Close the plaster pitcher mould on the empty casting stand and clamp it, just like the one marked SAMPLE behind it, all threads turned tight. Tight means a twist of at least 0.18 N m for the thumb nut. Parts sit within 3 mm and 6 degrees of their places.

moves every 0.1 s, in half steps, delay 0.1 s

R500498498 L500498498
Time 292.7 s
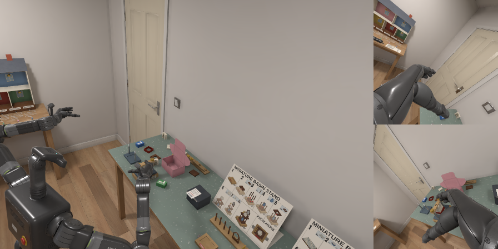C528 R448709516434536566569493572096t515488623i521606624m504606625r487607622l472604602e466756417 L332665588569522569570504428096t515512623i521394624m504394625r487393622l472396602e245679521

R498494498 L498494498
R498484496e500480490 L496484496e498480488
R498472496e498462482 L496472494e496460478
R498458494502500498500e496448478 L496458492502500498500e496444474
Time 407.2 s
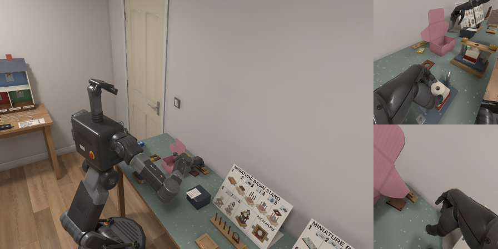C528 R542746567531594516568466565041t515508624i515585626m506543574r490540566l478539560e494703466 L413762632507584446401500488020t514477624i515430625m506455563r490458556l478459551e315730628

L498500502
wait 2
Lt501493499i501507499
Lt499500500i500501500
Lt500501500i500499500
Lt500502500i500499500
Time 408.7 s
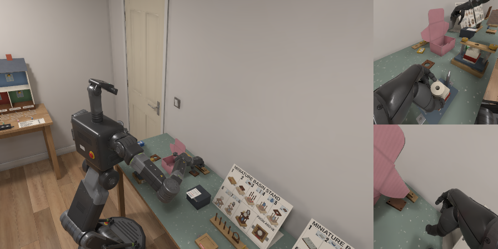C528 R542746567531594516568466565041t515508624i515585626m506543574r490540566l478539560e494703466 L413762632507584446401500488034t515488624i515421625m506456570r490460561l478461556e314730628

Ll500500502
Lr500500502
Ll501500501
Ri500501500m500500501 Lr500500501
Rt500495501i502507501m499501512
Rt500488501i505514501m499510532
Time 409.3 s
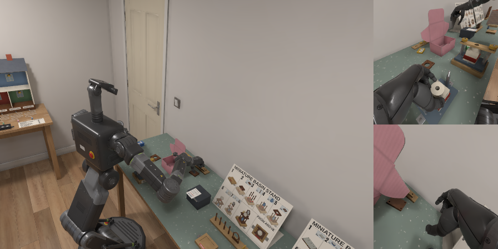C528 R542746567531594516568466565041t515508624i515585626m506543575r490540566l478539560e494703466 L413762632507584446401500488032t515486624i515421625m506457574r490460566l479461559e315730628

Rt500483499i506515500m499538546
Rt500485498i506513498m501559538
Ri504507498m501545519
Rm501527502
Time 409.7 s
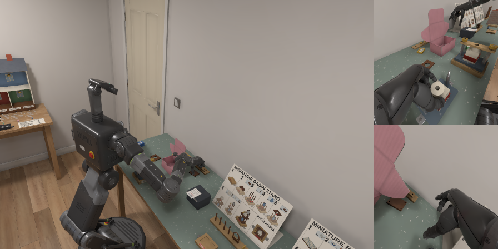C528 R542746567531594516568466565081t515492624i521601626m505576623r490540566l478539560e494703466 L413762632507584446401500488032t515486624i515421625m506457574r490460566l479461559e315730628

Rm500512499
hold
Rm500504500
hold
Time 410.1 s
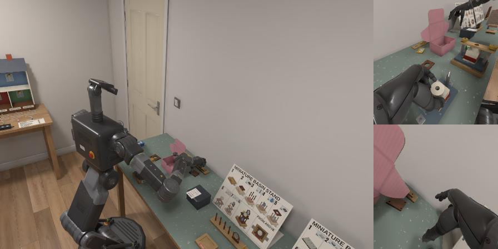C528 R542746567531594516568466565096t515488623i523604625m506605625r490540566l478539560e494703466 L413762632507584446401500488032t515486624i515421625m506457574r490460566l479461559e315730628

hold
R506490516498500504500t500510501i501495500m500495500 L498480502
R516480536498502510500t500515501i501489500m500489500 L498460502502500500500
R528474562498502514500t500515501m500488500 L498446506512494502500
R532476580498502518500t500512500i500494499m500488500 L498446510522488504500
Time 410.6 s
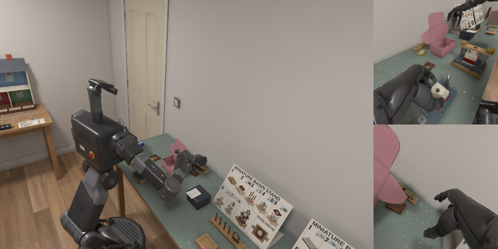C528 R544744571527595515570470564082t515500624i524595627m506599625r490540566l478539560e496704469 L413757632507585447401500488032t515486624i515421625m506457574r490460566l479461559e314729629

R534488594496502520500t500513500i500493499m500488500 L496450520528484502500
R533508598494504522500t500513500i500488500m500488500 L494456528532482500500
R530530592492504526500t500506500i500489500m500488500 L492464534534482500500
R524550580492502530500t500503500m500495500 L490472538534482498500
